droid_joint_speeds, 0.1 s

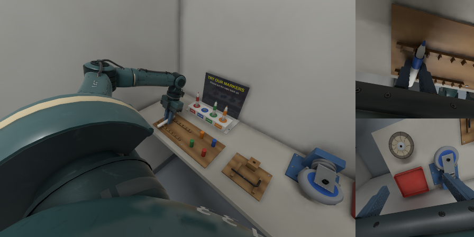R joints 115 37 -100 83 -71 98 -135, 508 -204 266, 0 0 -100, 0 100 0, 110. L joints 79 76 -96 84 94 -92 -167, 360 496 17, -34 -3 -94, 9 -100 0, 17. Torso joints 351. Base. Head 51 41. Camera 82 66 480, 47 59 -66, 78 -62 0

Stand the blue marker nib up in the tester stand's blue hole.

[0.00, 0.00, 0.00, 0.00, 0.00, 0.00, 0.00, 0.00, 0.00, 0.00, 0.00, 0.00, 0.00, 0.00, 0.00, 1.00, 0.000, 0.000, 0.000, 0.00, 0.00, 0.00]
